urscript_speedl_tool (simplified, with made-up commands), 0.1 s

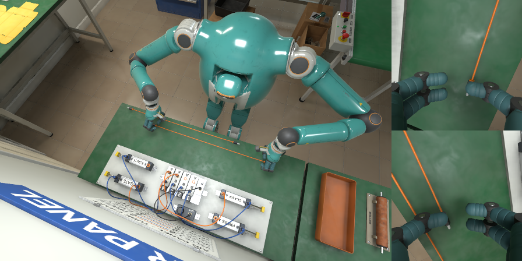R -257 879 409, -12 97 -22, -58 -24 -77, 22, tips 0 -20 129, 12 19 131, -12 19 131. L 284 881 206, -12 98 -17, 15 19 97, 22, tips 0 20 129, 12 -20 131, -12 -19 131. Base. Camera 955, -5 92 39, 100 5 0

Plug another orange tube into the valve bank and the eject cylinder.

right: speedl(in_tool([-0.090, -0.049, 0.078, 0.45, -0.10, -0.53]), a=5)
right: rq_move(210)
right: set_thumb([0.000, 0.000, 0.000])
right: set_index([0.000, 0.000, 0.000])
right: set_middle([0.000, 0.000, 0.000])
left: speedl(in_tool([-0.057, 0.056, 0.080, -0.39, -0.23, 0.40]), a=5)
left: rq_move(210)
left: set_thumb([0.000, 0.000, 0.000])
left: set_index([0.000, 0.000, 0.000])
left: set_middle([0.000, 0.000, 0.000])
set_base([0.000, 0.000, 0.00])
